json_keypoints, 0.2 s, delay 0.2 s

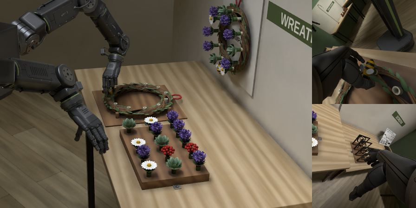R 499 -32 207, -1 0 -100, 100 -7 0, 81, tips 13 -10 103, 18 89 104, 3 90 105, -11 90 102, -24 88 86. L 189 597 54, 7 0 -100, -9 100 -1, 35, tips 12 -7 104, 13 -71 105, 5 -36 62, -9 -33 55, -18 -32 49. Base. Camera 1197 -1110 957, -38 82 -44, 90 43 3
{"right": {"points": [499.5, -32.0, 327.4, 448.7, -28.9, 207.7, 549.0, -36.1, 207.2], "thumb": [12.5, -10.4, 103.3], "index": [17.7, 89.0, 104.3], "middle": [3.3, 89.6, 105.3], "ring": [-10.5, 89.9, 102.2], "little": [-23.7, 87.8, 85.8]}, "left": {"points": [181.3, 597.3, 173.5, 186.6, 624.1, 53.5, 191.6, 569.7, 54.0], "thumb": [12.3, -6.6, 104.5], "index": [12.8, -71.2, 105.3], "middle": [5.2, -36.5, 62.0], "ring": [-8.6, -33.3, 55.1], "little": [-17.6, -32.0, 48.7]}, "base": [0.0, 0.0, 0.000]}

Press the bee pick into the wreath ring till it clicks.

{"right": {"points": [499.4, -32.2, 327.5, 448.6, -29.1, 207.7, 548.9, -36.3, 207.2]}, "left": {"points": [180.6, 607.2, 194.9, 171.7, 633.1, 74.9, 189.1, 581.4, 74.9], "thumb": [12.4, -6.6, 104.5], "index": [12.9, -71.4, 105.3], "middle": [5.3, -36.6, 61.3], "ring": [-8.7, -33.3, 55.7], "little": [-17.9, -33.1, 49.9]}, "base": [0.0, 0.1, 0.000]}
